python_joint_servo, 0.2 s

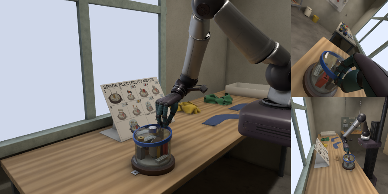R joints -45 50 -47 118 -81 -84 30, 407 208 144, 1 30 -95, 5 95 30, 0, tips 14 38 124, 24 53 125, 6 54 125, -10 43 56, -22 42 51. Torso joints 734. Base. Camera -126 844 439, 69 -69 -21, -71 -71 -2
arm.servo_j([-0.782, 0.866, -0.816, 2.068, -1.420, -1.464, 0.524])
arm.gripper.move(0.000)
arm.move_thumb(0.014, 0.038, 0.124)
arm.move_index(0.024, 0.053, 0.125)
arm.move_middle(0.006, 0.054, 0.125)
arm.move_ring(-0.010, 0.043, 0.056)
arm.move_little(-0.022, 0.042, 0.051)
torso.move(0.734)
base.move(0.000, 0.000, 0.000)

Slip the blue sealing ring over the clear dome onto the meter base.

arm.servo_j([-0.718, 0.900, -0.760, 2.069, -1.371, -1.539, 0.452])
arm.gripper.move(0.004)
arm.move_thumb(0.014, 0.036, 0.124)
arm.move_index(0.024, 0.057, 0.125)
arm.move_middle(0.006, 0.058, 0.124)
arm.move_ring(-0.010, 0.044, 0.055)
